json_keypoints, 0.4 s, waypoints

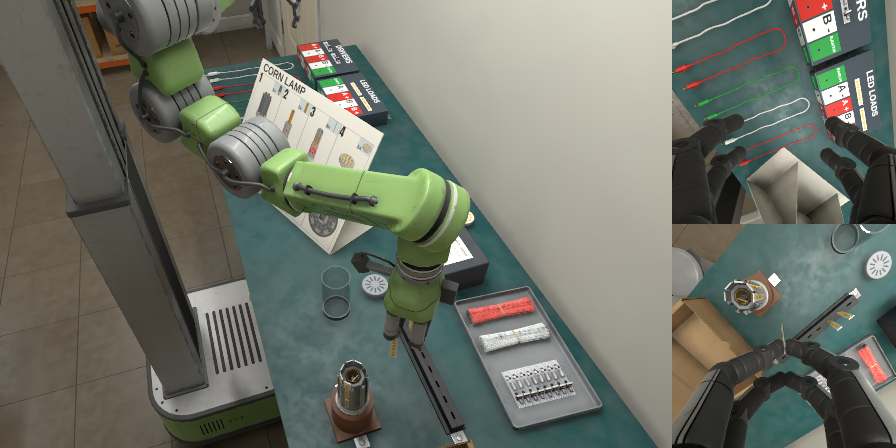R 323 -571 1007, 1 0 -100, 66 75 0, 0, tips 18 -5 146, 18 7 147, -18 6 145, -18 -4 146. L 370 436 1039, 8 -7 -99, 92 -39 10, 80, tips 18 48 147, 18 -48 147, -18 -48 147, -18 48 147. Base. Camera 100 -925 1656, 21 66 -72, 95 -31 -1
{"right": {"points": [321.5, -570.4, 1126.5, 316.1, -578.4, 1006.5, 329.2, -563.3, 1006.5], "thumb": [18.4, -5.3, 146.4], "index": [18.4, 7.0, 146.8], "middle": [-18.4, 6.0, 145.5], "ring": [-18.4, -4.1, 145.6]}, "left": {"points": [360.5, 444.3, 1158.8, 415.5, 417.2, 1044.2, 323.7, 455.7, 1034.6], "thumb": [18.4, 48.3, 147.0], "index": [18.4, -47.6, 146.9], "middle": [-18.4, -47.6, 146.9], "ring": [-18.4, 47.6, 146.9]}, "base": [0.0, 0.0, 0.000]}

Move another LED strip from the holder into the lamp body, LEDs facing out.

{"right": {"points": [260.4, -590.9, 1160.4, 259.6, -600.4, 1040.3, 260.8, -580.5, 1040.4], "thumb": [18.4, 11.2, 137.6], "index": [18.4, -18.5, 132.1], "middle": [-18.4, -15.2, 133.2], "ring": [-18.4, 18.0, 132.4]}, "left": {"points": [360.8, 444.3, 1158.7, 415.8, 417.2, 1044.0, 323.9, 455.8, 1034.5], "thumb": [18.4, 48.5, 147.0], "index": [18.4, -48.4, 146.9], "middle": [-18.4, -48.4, 146.9], "ring": [-18.4, 48.4, 146.9]}, "base": [0.2, -0.1, 0.000]}
